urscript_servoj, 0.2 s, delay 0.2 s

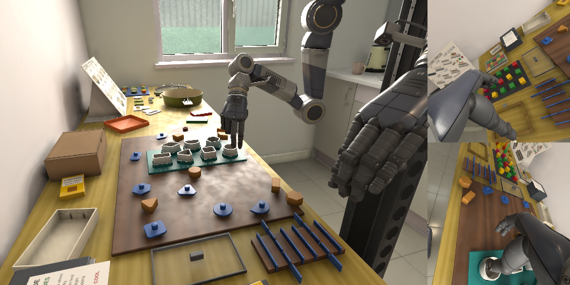R joints 30 2 -15 115 35 -100 -57, 377 -177 954, 0 0 -100, 59 81 0, 58, tips 15 10 125, 24 83 126, 6 83 126, -10 42 63, -21 40 57. L joints 71 48 -61 123 43 -98 21, 432 286 1099, 0 0 -100, -100 0 0, 96, tips 15 12 123, 21 -106 124, 4 -106 125, -13 -107 122, -28 -104 102. Torso joints 687. Base. Camera 745 477 1278, -36 -84 -41, -92 40 -1
servoj([0.5310, 0.0414, -0.2628, 2.0082, 0.6171, -1.7455, -1.0004]) # right
rq_move(101) # right
set_thumb([0.015, 0.010, 0.125]) # right
set_index([0.024, 0.083, 0.126]) # right
set_middle([0.006, 0.083, 0.126]) # right
set_ring([-0.010, 0.042, 0.063]) # right
set_little([-0.021, 0.040, 0.057]) # right
servoj([1.2373, 0.8374, -1.0595, 2.1394, 0.7585, -1.7105, 0.3705]) # left
rq_move(0) # left
set_thumb([0.015, 0.012, 0.123]) # left
set_index([0.021, -0.106, 0.124]) # left
set_middle([0.004, -0.106, 0.125]) # left
set_ring([-0.013, -0.107, 0.122]) # left
set_little([-0.028, -0.104, 0.102]) # left
set_torso([0.687])
set_base([0.000, 0.000, 0.0000])

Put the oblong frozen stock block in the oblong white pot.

servoj([0.3277, -0.0487, -0.4414, 2.0775, 0.4342, -1.5611, -0.7156]) # right
rq_move(99) # right
set_thumb([0.015, 0.010, 0.124]) # right
set_index([0.024, 0.084, 0.126]) # right
set_ring([-0.010, 0.041, 0.065]) # right
set_little([-0.022, 0.040, 0.058]) # right
set_base([0.000, 0.000, 0.0001])
